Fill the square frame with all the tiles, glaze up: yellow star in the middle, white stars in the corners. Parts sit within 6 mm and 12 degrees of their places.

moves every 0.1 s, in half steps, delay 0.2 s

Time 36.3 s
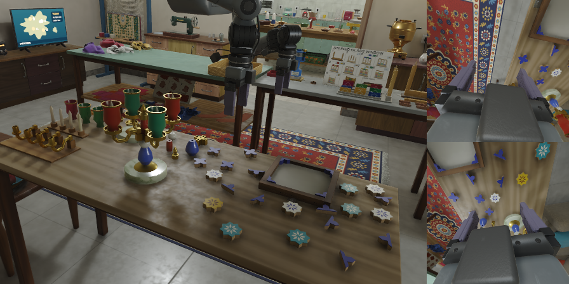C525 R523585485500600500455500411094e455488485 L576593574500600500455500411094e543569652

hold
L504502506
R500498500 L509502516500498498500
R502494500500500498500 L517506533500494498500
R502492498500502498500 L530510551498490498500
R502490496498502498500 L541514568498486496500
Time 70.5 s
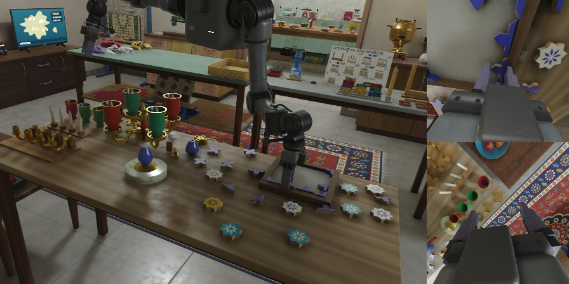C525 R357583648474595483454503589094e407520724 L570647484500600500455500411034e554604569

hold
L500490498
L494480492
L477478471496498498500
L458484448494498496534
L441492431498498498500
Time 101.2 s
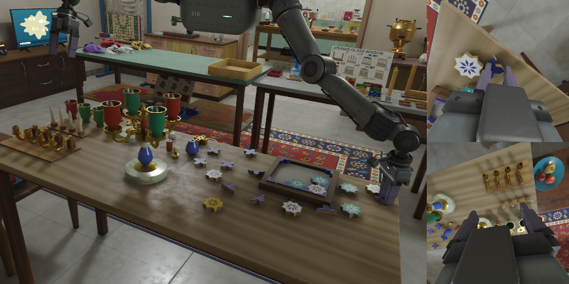C525 R364567563487595472414503551094e367504654 L648649470500600500499500400029e594563533

L448460548502516498500
L421482572500524498500
L406498584500528498500
L404502588500530496500
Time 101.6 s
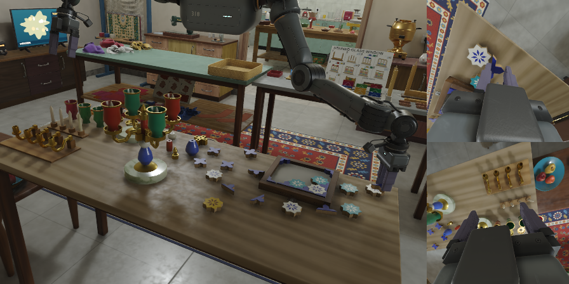C525 R364567563487595472414503551094e367504654 L641639478502600499490500400029e586578549

L408502584500530496500
L412502584500528498500
L419502576500526500500e486516599
L429504565502522500500e490508583
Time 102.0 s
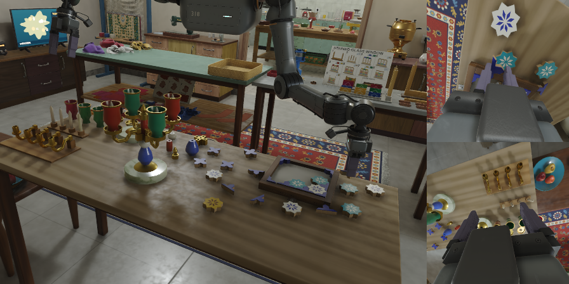C525 R364567563487595472414503551094e367504654 L620639496504600498469499405029e579588577

L444506550502514502500e489502563
L458510540502508504500e488502543
L471510525504504506500e489502523
L483508515504500506500e492500506
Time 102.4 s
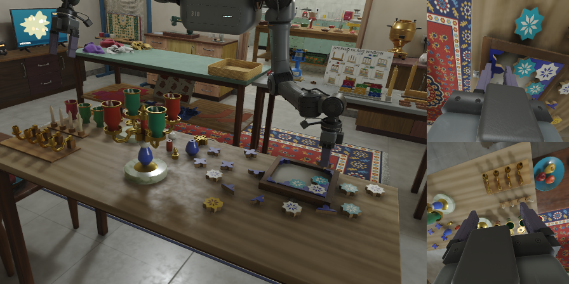C525 R364567563487595472414503551094e367504654 L606640510503600497456499410029e576589592

L492504504502498504500e496500498
L498502500502500502500
hold
hold
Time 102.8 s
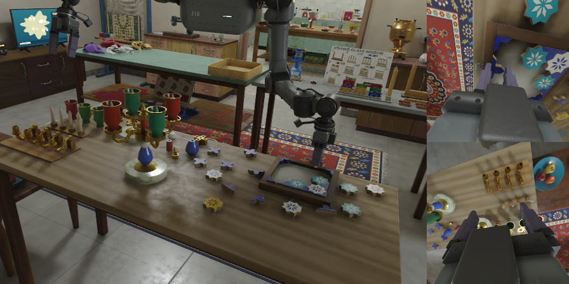C525 R364567563487595472414503551094e367504654 L602642512500600500455500410029e575589592

L500506500
L500512498
L500516498
L500518500
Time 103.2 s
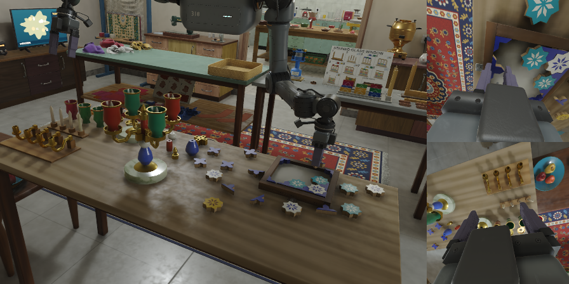C525 R364567563487595472414503551094e367504654 L602642512500600500455500411029e574589592

L500516500
L500512500
L500508500
L502504500500500500510
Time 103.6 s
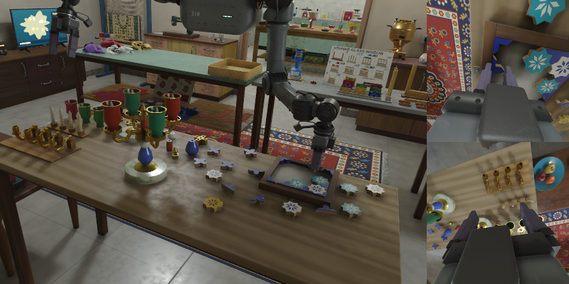C525 R364567563487595472414503551094e367504654 L602646512500600500455500411029e571589591

L500502500500500500505
hold
hold
hold
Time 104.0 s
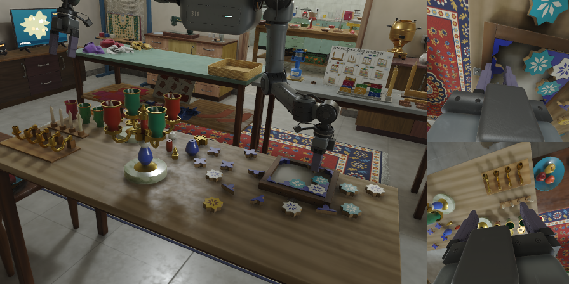C525 R364567563487595472414503551094e367504654 L603647512500600500455500411029e570590590

hold
hold
hold
L498490500
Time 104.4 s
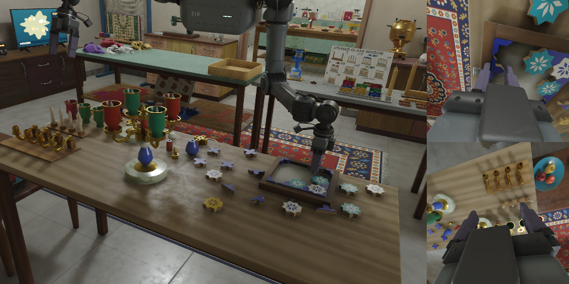C525 R364567563487595472414503551094e367504654 L602647512500600500455500411034e570590590

L492480498
L466480493498496498500
L434484491498490496507
L401492488498484498500
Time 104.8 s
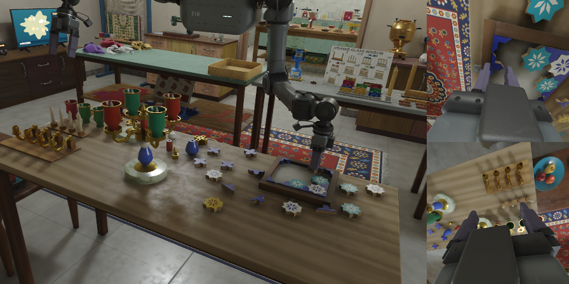C525 R364567563487595472414503551094e367504654 L599644512501600500456500410034e573589592

L383498485500480502500
L375500483500476504500
L377500483500476504500
L389502485502480502500
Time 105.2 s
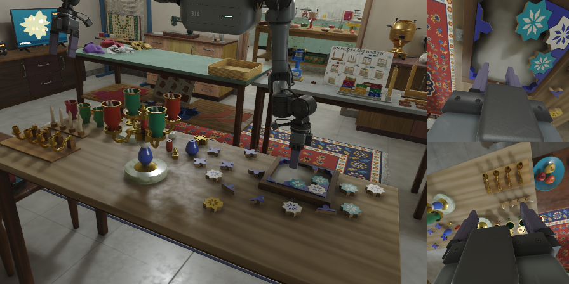C525 R364567563487595472414503551094e367504654 L575643509501600499470500405041e578589592

L405504488502484502500
L425508489500488502500
L442514493500492500500
L462514496
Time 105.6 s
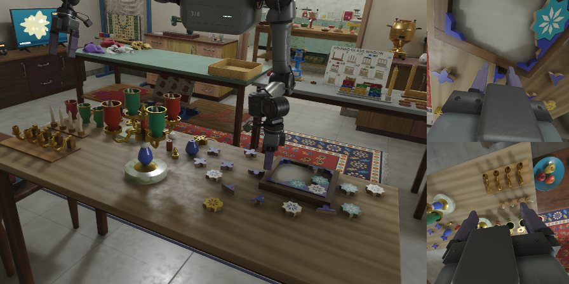C525 R364567563487595472414503551094e367504654 L554644506500600500482500402041e576589585

L482512497
L494506498
L498500498498500502500
L500500500
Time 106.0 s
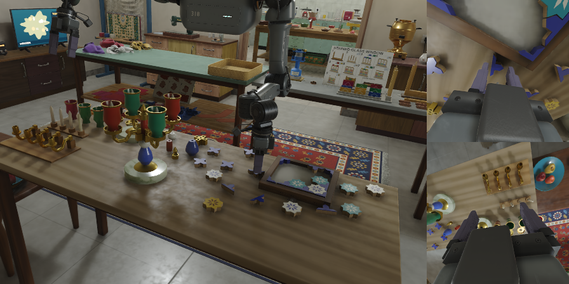C525 R364567563487595472414503551094e367504654 L548646505501600500484500401041e572589583

hold
L500502500
L500508498
L500516498
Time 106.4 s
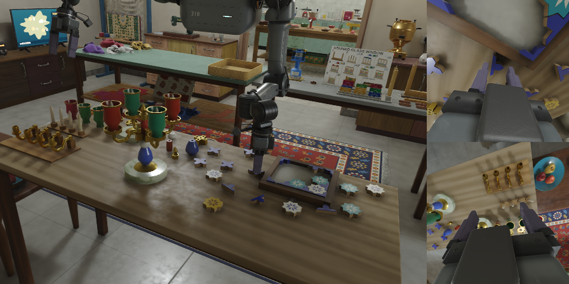C525 R364567563487595472414503551094e367504654 L548647505500600500484500401041e571589584

L498518500
L498516502
hold
hold
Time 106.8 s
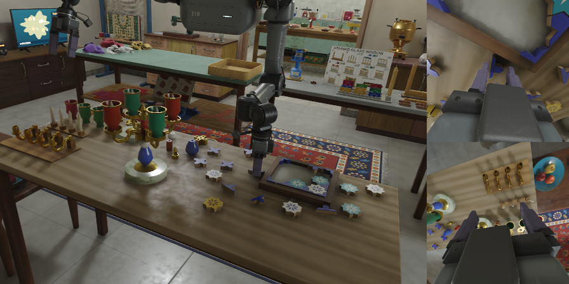C525 R364567563487595472414503551094e367504654 L548650505500600500484500401041e566590585

hold
L500500500500500500484
hold
hold
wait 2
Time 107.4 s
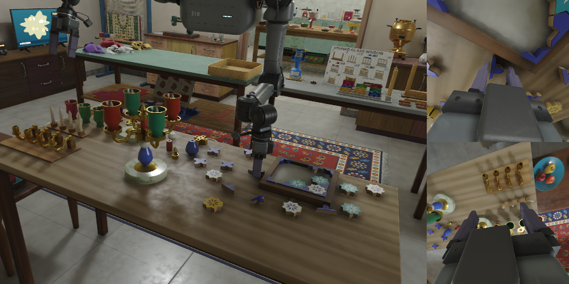C525 R364567563487595472414503551094e367504654 L548650505500600500484500401041e566590585

hold
hold
hold
L500494500
L500484498
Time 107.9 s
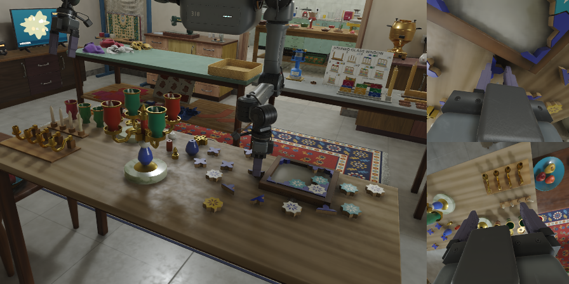C525 R364567563487595472414503551094e367504654 L548650505500600500484500401029e566590585

L508468500500502500500
L518450505500504500500
L543452516502510500500
L573470527502516500500e555492526
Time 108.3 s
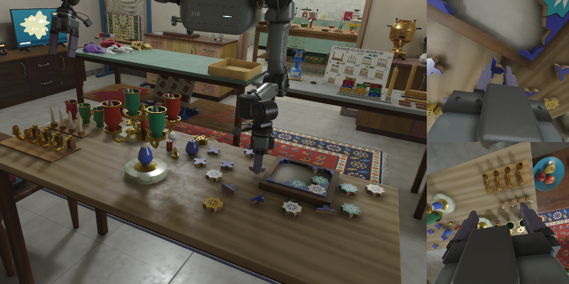C525 R364567563487595472414503551094e367504654 L549643506500600499483499402029e576589583

L592488534500522500500e532494547
L596498536500524498500
L593500532498522498500
L587502528498520496500
